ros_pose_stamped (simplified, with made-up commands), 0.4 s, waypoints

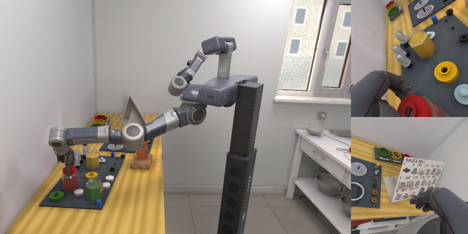R 415 -265 402, 0 0 -100, 100 0 0, 96, tips 15 -12 123, 21 106 124, 4 106 125, -13 107 122, -28 104 102. L 519 563 107, -1 0 -100, -69 72 0, 52, tips 16 -11 124, 24 -78 125, 7 -78 125, -10 -43 56, -22 -42 51. Base. Camera -458 1273 739, 49 -82 -30, -85 -52 6
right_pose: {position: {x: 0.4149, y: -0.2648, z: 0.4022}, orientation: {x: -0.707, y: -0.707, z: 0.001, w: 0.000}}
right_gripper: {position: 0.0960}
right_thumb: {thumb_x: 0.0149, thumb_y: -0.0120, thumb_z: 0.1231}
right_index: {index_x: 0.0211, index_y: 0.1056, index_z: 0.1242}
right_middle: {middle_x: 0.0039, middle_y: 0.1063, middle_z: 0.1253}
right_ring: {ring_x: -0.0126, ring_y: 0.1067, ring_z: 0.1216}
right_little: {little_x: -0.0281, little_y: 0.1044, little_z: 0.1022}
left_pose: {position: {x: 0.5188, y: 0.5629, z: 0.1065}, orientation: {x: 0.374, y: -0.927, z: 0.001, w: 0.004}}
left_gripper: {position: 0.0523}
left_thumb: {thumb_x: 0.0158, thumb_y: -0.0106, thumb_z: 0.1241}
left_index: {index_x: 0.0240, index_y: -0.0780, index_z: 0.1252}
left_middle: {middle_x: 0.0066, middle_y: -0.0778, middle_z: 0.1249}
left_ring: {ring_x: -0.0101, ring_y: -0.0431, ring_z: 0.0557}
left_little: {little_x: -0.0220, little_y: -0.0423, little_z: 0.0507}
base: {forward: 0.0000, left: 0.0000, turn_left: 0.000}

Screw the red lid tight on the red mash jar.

right_pose: {position: {x: 0.4162, y: -0.2639, z: 0.4020}, orientation: {x: -0.707, y: -0.707, z: 0.002, w: 0.000}}
left_pose: {position: {x: 0.5180, y: 0.5633, z: 0.1102}, orientation: {x: 0.373, y: -0.928, z: -0.001, w: 0.007}}
left_gripper: {position: 0.0597}
left_thumb: {thumb_x: 0.0167, thumb_y: -0.0063, thumb_z: 0.1242}
left_index: {index_x: 0.0241, index_y: -0.0820, index_z: 0.1256}
left_middle: {middle_x: 0.0066, middle_y: -0.0820, middle_z: 0.1251}
left_ring: {ring_x: -0.0104, ring_y: -0.0425, ring_z: 0.0560}
left_little: {little_x: -0.0215, little_y: -0.0418, little_z: 0.0510}
base: {forward: 0.0000, left: -0.0001, turn_left: 0.000}
